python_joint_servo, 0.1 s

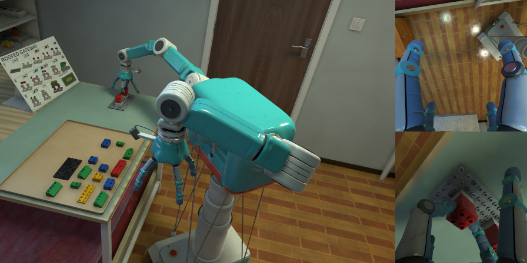R joints 32 103 -83 50 142 -62 -110, 207 -821 819, 1 1 -100, 60 80 1, 26, tips 0 -18 121, 81 0 120, 0 22 122, -75 0 122. L joints 122 72 -86 84 -60 108 -49, 451 315 1179, 0 0 -100, 1 -100 0, 126, tips 0 73 123, 73 0 123, 0 -73 123, -73 0 123. Torso joints 377. Base. Camera 709 818 1702, -45 -70 -55, -88 46 14
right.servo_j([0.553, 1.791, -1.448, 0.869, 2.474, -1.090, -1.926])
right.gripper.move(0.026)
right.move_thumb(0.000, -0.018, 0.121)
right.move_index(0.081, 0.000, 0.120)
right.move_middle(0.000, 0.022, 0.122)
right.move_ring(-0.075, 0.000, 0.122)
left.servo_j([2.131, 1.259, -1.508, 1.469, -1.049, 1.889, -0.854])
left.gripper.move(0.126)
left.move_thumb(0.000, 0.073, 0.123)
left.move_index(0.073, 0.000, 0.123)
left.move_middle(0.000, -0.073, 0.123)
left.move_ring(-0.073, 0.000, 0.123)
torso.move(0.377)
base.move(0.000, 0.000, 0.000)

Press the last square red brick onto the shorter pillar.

right.servo_j([0.556, 1.798, -1.445, 0.880, 2.466, -1.095, -1.920])
right.gripper.move(0.030)
right.move_thumb(0.000, -0.021, 0.121)
right.move_index(0.081, 0.000, 0.121)
right.move_middle(0.000, 0.024, 0.122)
left.servo_j([2.132, 1.259, -1.508, 1.469, -1.049, 1.890, -0.855])
